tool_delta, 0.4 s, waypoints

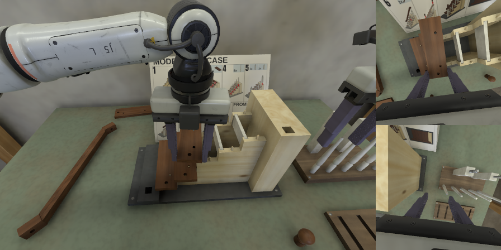R 352 284 266, 0 100 0, 100 0 8, 68. L 4 313 243, 0 100 0, 100 0 -5, 58. Base. Head -5 42. Camera 1193, 0 67 74, 100 0 0

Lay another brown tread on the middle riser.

R500500500500500500500 L494538507499500488490 B499500500
